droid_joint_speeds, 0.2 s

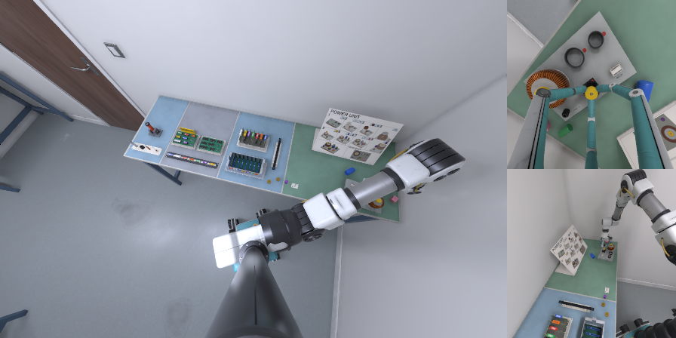R joints -16 125 -84 95 23 30 88, 102 -764 915, 0 0 -100, 97 -26 0, 21, tips 0 -17 199, 15 8 199, -14 8 199. Torso joints 427. Base. Camera 33 -28 1926, 35 -9 -93, -27 -96 -1

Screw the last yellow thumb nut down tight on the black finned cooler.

[0.27, -0.06, -0.08, -0.09, -0.44, -0.01, -0.84, 0.87, 0.000, -0.021, 0.006, 0.025, 0.013, 0.005, -0.017, 0.010, 0.005, 0.000, 0.000, 0.000, 0.00]
